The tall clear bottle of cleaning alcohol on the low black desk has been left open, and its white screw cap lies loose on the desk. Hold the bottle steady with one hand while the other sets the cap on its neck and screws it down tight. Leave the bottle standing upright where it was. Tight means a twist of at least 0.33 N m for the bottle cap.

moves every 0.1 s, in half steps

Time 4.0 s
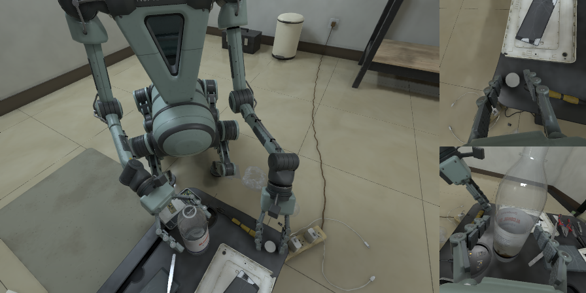C545 R482632305577531443440500420096e392610412 L535648302491583445401500517050e519605417

R500500500500500500466 L499500503500500500460
L499500503500500500460
R500500500 L500500500500500500460
hold
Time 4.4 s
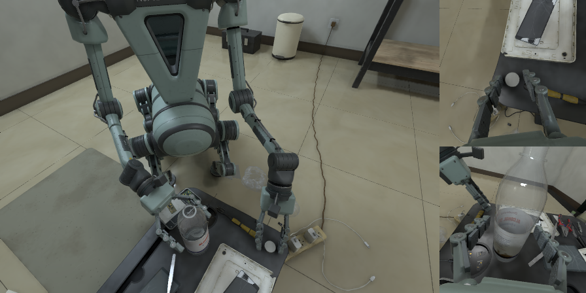C545 R482632305577531443440500420094e392610412 L534648302491583445401500517043e519605418

L500500500500500500460
L500500500500500500463
hold
hold
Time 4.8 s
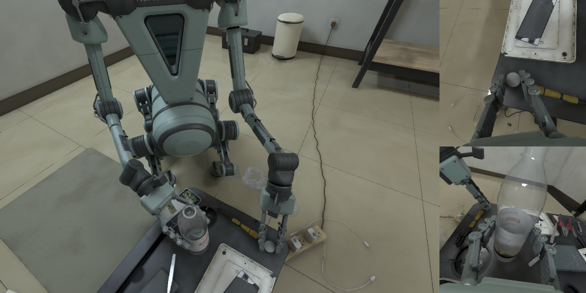C545 R482632305577531443440500420066e392610413 L534648302491583445401500517030e519605418

hold
hold
L500486500
R500500500500500500496 L498466501500502500500
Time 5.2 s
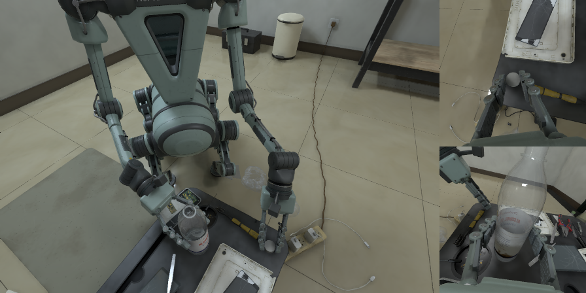C545 R482632305577531443440500420066e392610413 L534646302491583445402500517030e519605418

L484442503500512500500
L467424505500524500500
L457416507500532500500
L452414510501536502500e524488481
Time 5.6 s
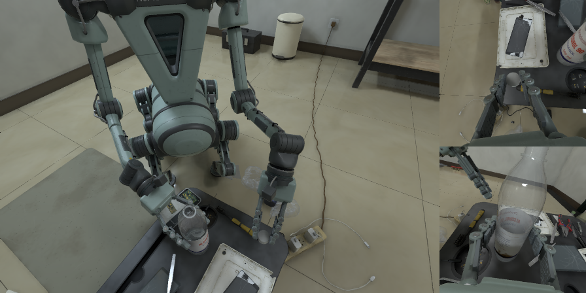C545 R482632305577531443440500420065e392610413 L527629303481583447406500535030e521604416

L448414511501538502500
L446414512500538500500
L440416513500538500500
L436418514503538501500
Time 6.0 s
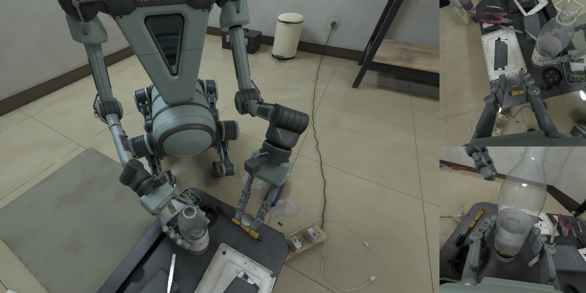C545 R482632305577531443440500420065e392610413 L517613306469583453418501557030e524600410

L428420516503538501500
L422426516501536502500
L420434517500532500500e489480465
L423444518500526500500e487482469
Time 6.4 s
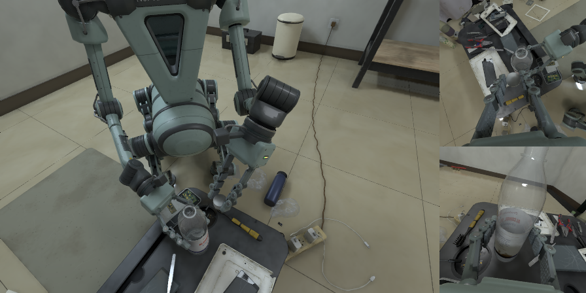C545 R482632305576531443440500420065e392610413 L498595310457583465437501578030e523595401

L440460513501520502500
L462476508501512502500
L484490503501506502500
hold
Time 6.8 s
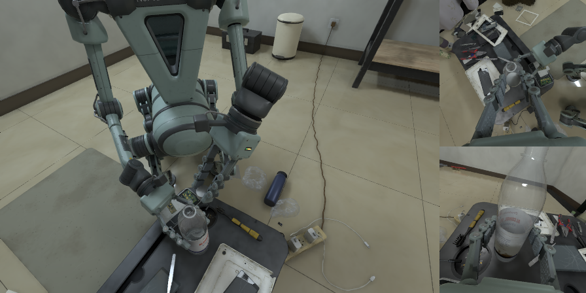C545 R482632305577531443440500420065e392610413 L491590312454583469443500582030e520593397

hold
hold
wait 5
L491500493
L480500485
